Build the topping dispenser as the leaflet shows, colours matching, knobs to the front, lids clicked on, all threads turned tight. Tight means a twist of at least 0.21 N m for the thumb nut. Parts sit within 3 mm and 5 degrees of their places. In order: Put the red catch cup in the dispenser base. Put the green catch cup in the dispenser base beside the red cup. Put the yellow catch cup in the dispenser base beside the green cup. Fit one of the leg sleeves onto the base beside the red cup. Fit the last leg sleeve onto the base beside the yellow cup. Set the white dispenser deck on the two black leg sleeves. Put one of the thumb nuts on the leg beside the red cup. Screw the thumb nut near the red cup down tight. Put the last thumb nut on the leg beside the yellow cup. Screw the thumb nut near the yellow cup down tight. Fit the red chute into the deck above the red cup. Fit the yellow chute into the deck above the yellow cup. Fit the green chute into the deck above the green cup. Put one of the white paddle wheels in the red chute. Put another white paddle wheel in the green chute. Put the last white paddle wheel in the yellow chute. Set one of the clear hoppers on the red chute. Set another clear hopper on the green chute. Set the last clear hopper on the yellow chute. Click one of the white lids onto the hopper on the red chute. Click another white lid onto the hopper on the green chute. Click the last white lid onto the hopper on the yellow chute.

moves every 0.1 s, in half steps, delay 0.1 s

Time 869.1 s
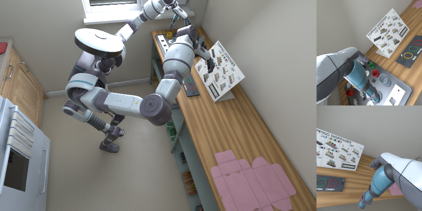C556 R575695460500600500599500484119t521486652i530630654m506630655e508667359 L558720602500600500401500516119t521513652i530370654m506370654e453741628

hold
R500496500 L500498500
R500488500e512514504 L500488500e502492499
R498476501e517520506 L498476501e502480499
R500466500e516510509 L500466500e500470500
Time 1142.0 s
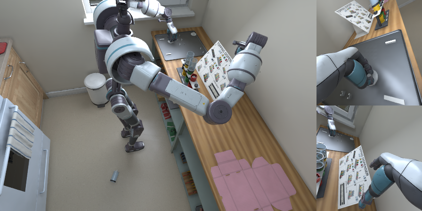C556 R642695483500600500534500594119t521486652i530630654m506630655e582682368 L551781644500600500428500570008t521463653i530435655m506434653e436685634

L518422474t502493498i499508497
L529412452500498500500m500501500
L537420436
L544432425t502491499i500507498
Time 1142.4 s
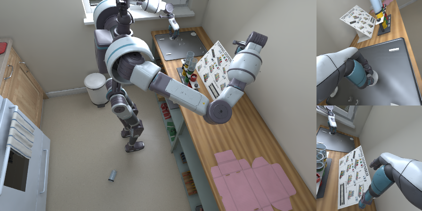C556 R642695483500600500534500594119t521486652i530630654m506630655e582681368 L554766639500600500428500569008t521464653i529436655m506435654e434679635

L547442417498498501500
L548448413
L546452409e529492502
L543454406499498498500
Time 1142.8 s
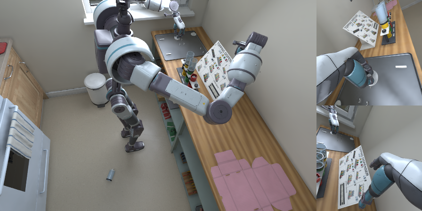C556 R643695483500600500534500594119t521486652i530630654m506630655e582682368 L564753622500600500427500568008t521463654i530436655m506434654e437678636

L538454406
L536454405
L536454405498498501500t502491497i499508496
L531456402i499508497
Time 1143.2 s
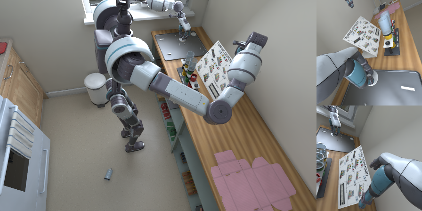C556 R642695483500600500534500594119t521486652i530630654m506630655e582682368 L572743601500600501426500567008t521463654i530436655m506434654e444677636

L528456401e544494498
L526454400t503491498e546492497
L524452401499498498500t503490498i500509497m500502499e547494495
L519454398t503489498i500510496e548496492
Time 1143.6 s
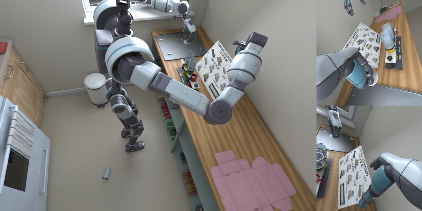C556 R643695483500600500534500594119t521486652i530630654m506630655e582682368 L578733581499600500425499567008t521463653i530436655m506434654e454676635

L515454400t503488497
L512456399498498501500
L510456398
L508454398
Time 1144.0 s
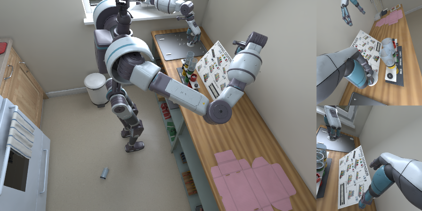C556 R642695483500600500534500594119t521486652i530630654m506630655e582681368 L582724559500600500424500565007t521463653i531436655m506435654e465676633

L505454397e564488484
L503458396499498498500e567486480
L497464394e569488478
L493482393498498501500
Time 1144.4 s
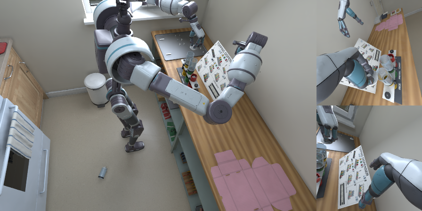C556 R643695483500600500534500594119t521486652i530630654m506630655e582681368 L583714537500600500424500565007t521463653i531436655m506435654e479674630

L492502396
L492526417
L495540453
L498536484
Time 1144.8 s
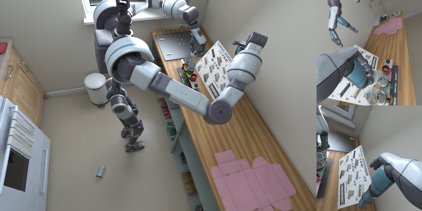C556 R643695483500600500534500594119t521486652i530630654m506630655e582682368 L581714516500600500423500564007t521463653i531436655m506435654e493675624

L499518498t502492498i499508497m500501499
L499504503
hold
Lt503492498
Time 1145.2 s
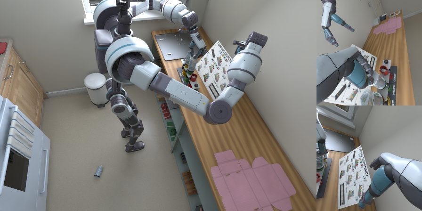C556 R642695483500600500534500594119t521486652i530630654m506630655e582682368 L581718514500600500423500564007t521463653i530436655m506435653e494678623

hold
hold
hold
hold
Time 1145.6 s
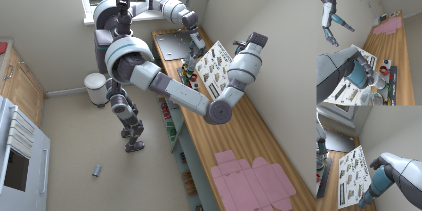C556 R643695483500600500534500594119t521486652i530630654m506630655e582682368 L581719514500600500423500564007t522463653i530436655m505435653e493678623

hold
hold
hold
hold
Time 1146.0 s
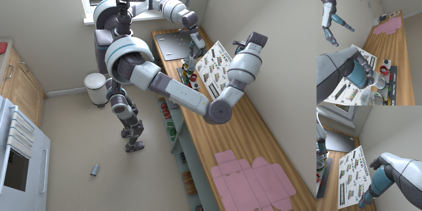C556 R642695483500600500534500594119t521486652i530630654m506630655e582682368 L581718514500600500423500564007t522463653i530436655m505435653e493678623

hold
hold
hold
hold
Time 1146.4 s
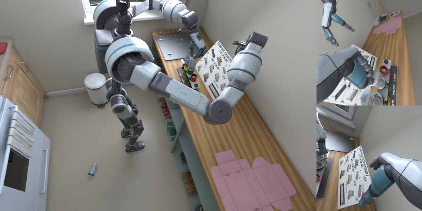C556 R642695483500600500534500594119t521486652i530630654m506630655e582682368 L581719514500600500423500564007t522463653i530436655m505435653e493678623

hold
hold
hold
hold
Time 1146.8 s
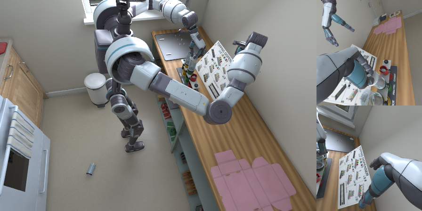C556 R642695483500600500534500594119t521486652i530630654m506630655e582682368 L581719514500600500423500564007t522463653i530436655m505435653e493678623

hold
hold
hold
hold
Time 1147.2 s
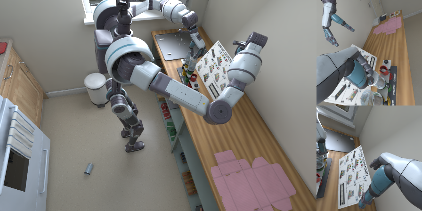C556 R642695483500600500534500594119t521486652i530630654m506630655e582682368 L581719514500600500423500564007t522463653i530436655m505435653e493678623

hold
hold
hold
hold
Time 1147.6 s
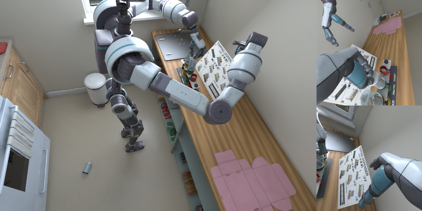C556 R642695483500600500534500594119t521486652i530630654m506630655e582682368 L581719514500600500423500564007t522463653i530436655m505435653e493678623

hold
hold
hold
hold
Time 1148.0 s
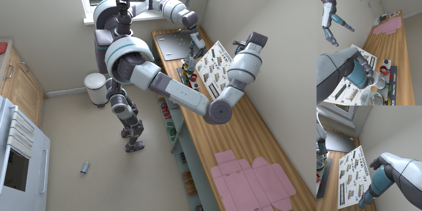C556 R642695483500600500534500594119t521486652i530630654m506630655e582682368 L581719514500600500423500564007t522463653i530436655m505435653e493678623

hold
hold
hold
hold
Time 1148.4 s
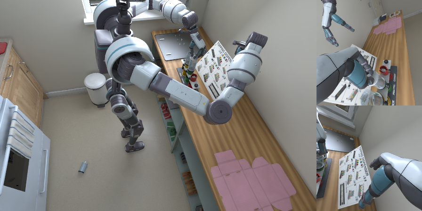C556 R642695483500600500534500594119t521486652i530630654m506630655e582682368 L581719514500600500423500564007t522463653i530436655m505435653e493678623

hold
Lm501500500
hold
hold
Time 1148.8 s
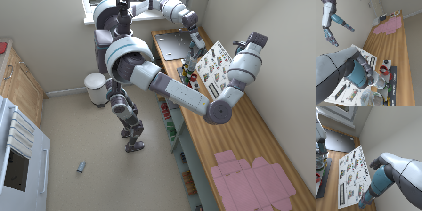C556 R642695483500600500534500594119t521486652i530630654m506630655e582682368 L581719514500600500423500564007t522463653i530436655m506435653e493678623

hold
hold
hold
hold
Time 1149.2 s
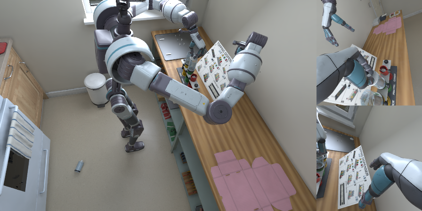C556 R642695483500600500534500594119t521486652i530630654m506630655e582682368 L581719514500600500423500564008t522463653i530436655m506434653e493678623

hold
hold
hold
hold
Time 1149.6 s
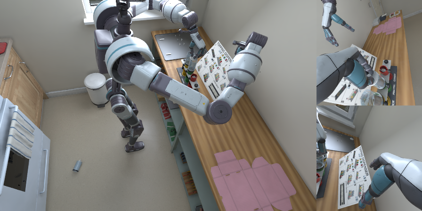C556 R642695483500600500534500594119t521486652i530630654m506630655e582682368 L581719514500600500423500564008t522463653i530436655m506434653e493678623

hold
hold
hold
hold
